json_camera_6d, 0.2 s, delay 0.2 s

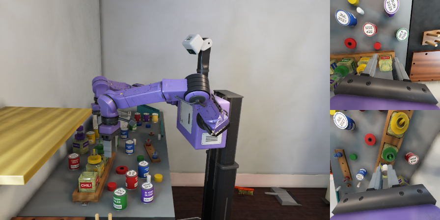R -314 85 1196, -2 96 27, -88 11 -46, 18. L -222 170 970, -4 97 26, -22 24 -94, 42. Base. Camera 627, 4 -96 -26
{"right": {"position": [-0.314, 0.085, 1.196], "rotation": [0.473, 0.247, -0.845, -0.880, 0.107, -0.462], "gripper": 0.018}, "left": {"position": [-0.222, 0.170, 0.970], "rotation": [0.975, 0.095, -0.202, -0.220, 0.244, -0.945], "gripper": 0.042}, "base": [0.000, 0.000, 0.000]}

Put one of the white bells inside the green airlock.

{"right": {"position": [-0.323, 0.091, 1.171], "rotation": [0.489, 0.242, -0.838, -0.872, 0.099, -0.480], "gripper": 0.014}, "left": {"position": [-0.221, 0.169, 0.970], "rotation": [0.975, 0.094, -0.203, -0.220, 0.243, -0.945], "gripper": 0.042}, "base": [0.000, 0.000, 0.000]}
